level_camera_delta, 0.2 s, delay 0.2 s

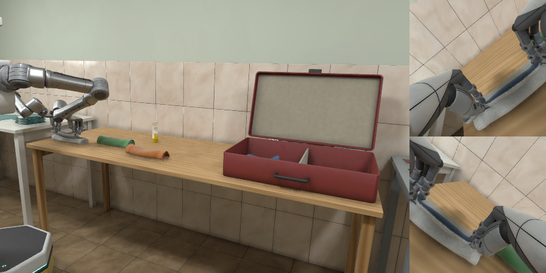R -857 439 1986, 5 99 13, 36 -14 92, 0, tips 17 42 134, 26 52 135, 8 54 136, -11 51 131. L -1021 438 2062, 7 99 13, -48 14 -86, 0, tips 17 -42 135, 26 -55 136, 2 -53 135, -11 -50 131. Base. Camera 518, 1 22 98, 100 -3 0

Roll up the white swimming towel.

R495515490503500498500t506542477i492476487m497485492r500500500 L495515491503500498500t506455475i493526487m503512493r500499501
